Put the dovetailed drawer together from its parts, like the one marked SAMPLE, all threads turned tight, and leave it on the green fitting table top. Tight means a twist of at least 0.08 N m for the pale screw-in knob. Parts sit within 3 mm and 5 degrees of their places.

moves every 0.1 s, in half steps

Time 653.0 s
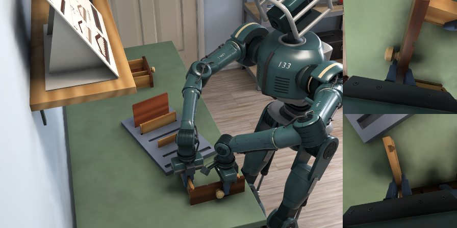C536 R496818570500600500596500529010e510741641 L528819562500600499471501596016e590731535

hold
hold
R500506500500500500520
R500504500
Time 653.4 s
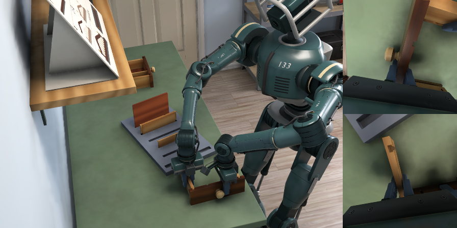C536 R496818570500600500596500529020e510742641 L528819562500600499471501596016e590731535

R500498500
R500490500
R500474500
R501454502
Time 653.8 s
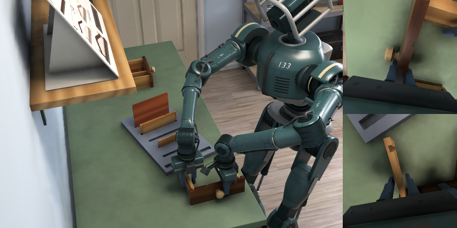C536 R497815570500600500596500529030e510740641 L528819562499600499471501596016e590731535

R497432507500504500500
R492422521500508500500
R480430552500518500500
R470442581499530498500
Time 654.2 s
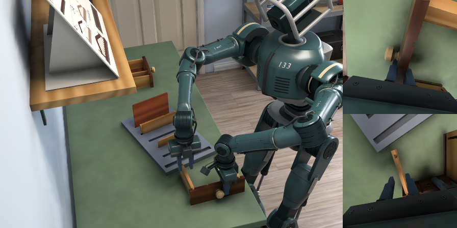C536 R494800577499600500598501520030e504729648 L528819562499600499471501596016e590731535

R461452601501536497500e446434596
R461456606502538499500e457440599
R461460608502540499500e465448601
R461462608502540499500e472458604
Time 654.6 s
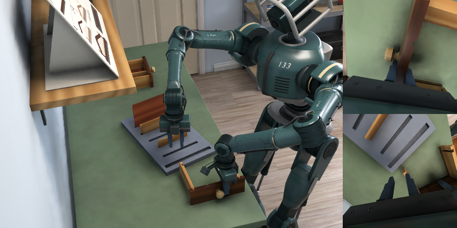C536 R485791599500600499600500493030e495717669 L528819562499600499471501596016e590731535

R459466609502540499500
R459468609502538499500
R458472612500540500500
R458472612500540500500
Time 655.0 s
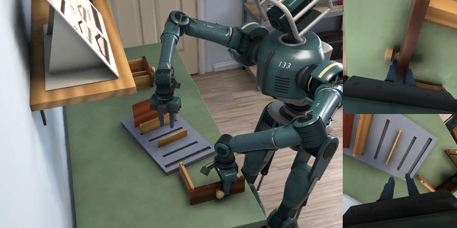C536 R478785619500600499595500468030e491711691 L528819562499600499471501596016e590731535

R458476612502540499500
R459478609503540501500e505506600
R458480612503540501500e509514600
R460482611502540499500e511528599
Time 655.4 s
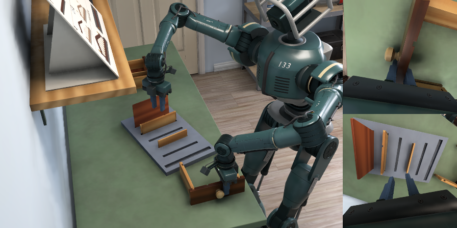C536 R469780642499600500582501442030e492711713 L528819562500600499471501596016e590731535

R458486612502540499500e515532594
R458492612502540499500
R460496607501538502500e523534577
R463502600501536502500e523538568
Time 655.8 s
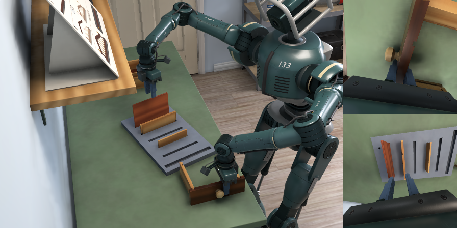C536 R459778668499600500559500419030e496718732 L528819562500600499471501596016e590731535

R474518569500524500500
R488532533502512499500 L500500500
R495528508
R500512500
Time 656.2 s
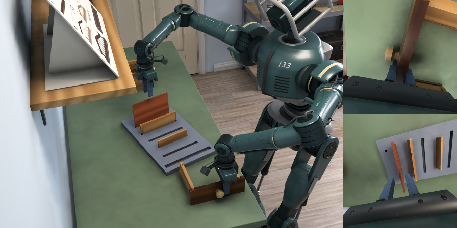C536 R457783675500600501552500415030e498723738 L528819562500600499471501596016e590731535

hold
hold
R497522499
R496546500498500501500
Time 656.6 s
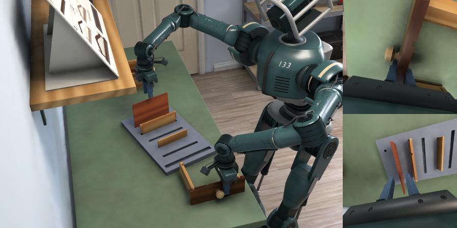C536 R456786675500600501552501415030e498723738 L528819562500600499471501596016e590731535

R496566500
R497568499e495526499
R497560499e493526497
R500544500
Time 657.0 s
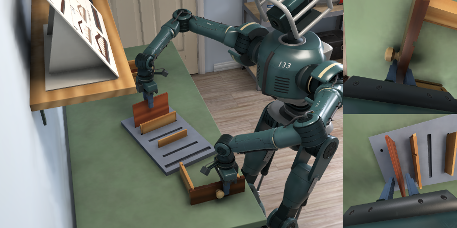C536 R456799675500600500552500415030e496728737 L528819562500600499471501596016e590731535

R500524500
hold
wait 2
R500500500500500500470
hold
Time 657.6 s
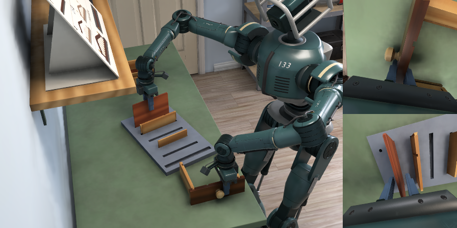C536 R456801675499600500552500415030e496729737 L528819562500600499471501596016e590731535

hold
hold
hold
hold
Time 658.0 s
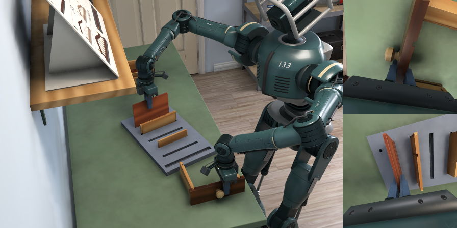C536 R456801675499600500552500415005e496729737 L528819562500600499471501596016e590731535

hold
hold
R500484500
R500458500
R500430500
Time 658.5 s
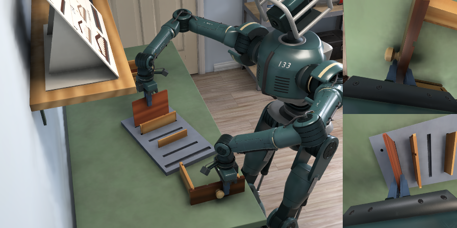C536 R456797675499600500552500415004e497728737 L528819562500600499471501596016e590731535

R502416499500498500500
R503408493498492501500 L500498500507498503500
R508408483497482499500 L502496499517494508500
R520418467493460497500e500472488 L502494499526490512500
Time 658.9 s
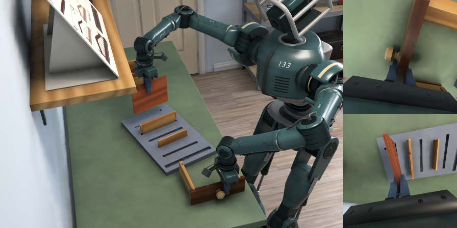C536 R457779674499600499557499418004e498724738 L528819562497600504470495595016e593732533

R532436445487432498500e496474482 L502492499530488515500
R540454431483414499500 L502492499532488514500
R543470425481406500500 L501490497532488514500
R543480425481406500500 L501490497530488515500
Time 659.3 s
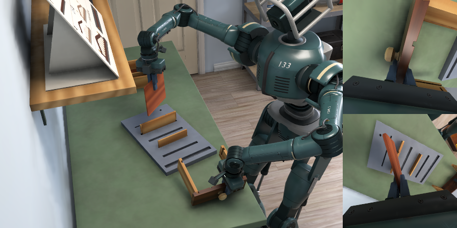C536 R465768658505599488595492470004e496720734 L529818562485595528463468587016e603737529

R545484424479406504500 L501488497530488515500
R545484424476406507500e487498471 L502488499530488515500
R544486426475406508500e488496470 L501490497530488515500
R543486425474406511500e487498468 L501490497529488513500
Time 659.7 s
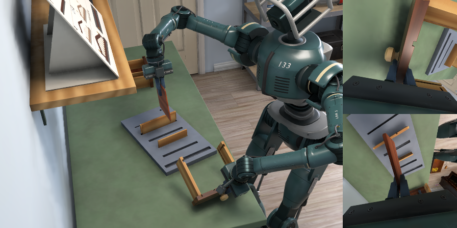C536 R475765643512597477592498538004e493720727 L529816562473585546460447575016e613743527

R545488424472408515500e486502466 L501490495526488512500
R543488425471410518500 L500490496521492511500
R544490426468410520500
R543490425467410523500 L500498500
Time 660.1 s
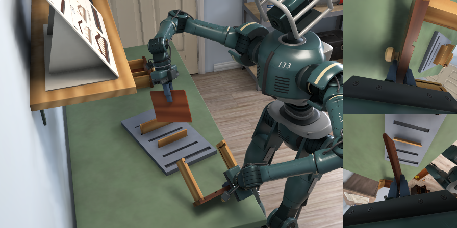C536 R484762627518592466549521584004e490721720 L529814561466577554460436566016e618747526

R545490424466412525500
R545492424464414526500e487512456
R544494426464416529500e489514460
R542500427464420529500e489518455
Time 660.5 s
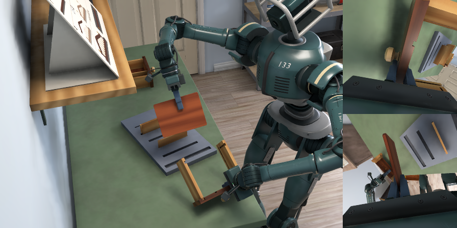C536 R494761611524587456487547587004e488724711 L529815561467577554460437566016e618747526

R542512430467430527500e490524452
R536524440476450519500e492524456
R528534457487474510500e495520468
R516530476
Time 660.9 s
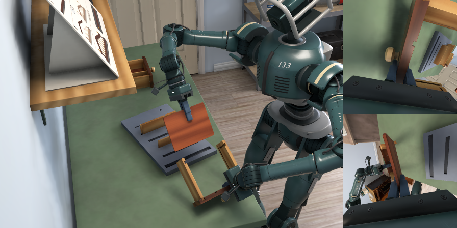C536 R500765600529583452457555571004e486729702 L529814561467577554460437566016e618746526

R506516491
hold
R498500501500500500500
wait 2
R501512497499500498500
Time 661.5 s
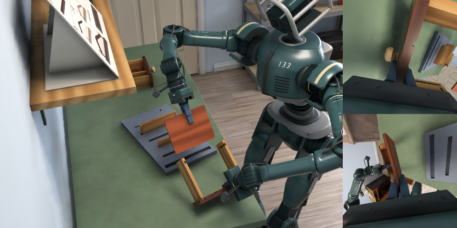C536 R501767599529583452456556571004e486729701 L529815561467577554460437566016e618746526

R501526495497500499500
R503528493
R506522494
R506514491
